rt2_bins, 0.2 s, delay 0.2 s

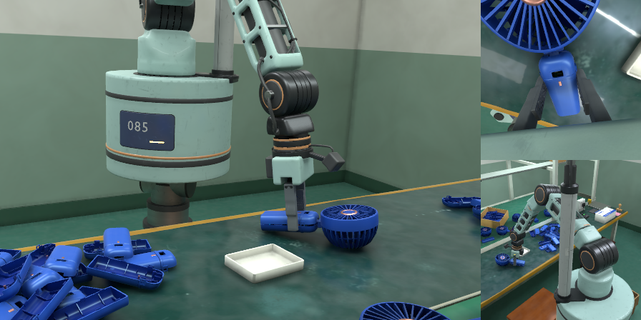R 484 425 767, 3 14 -99, 99 -15 1, 40. Camera 1339 515 1077, -95 -22 -22, -24 97 5

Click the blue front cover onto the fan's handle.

0 131 128 131 121 129 136 160
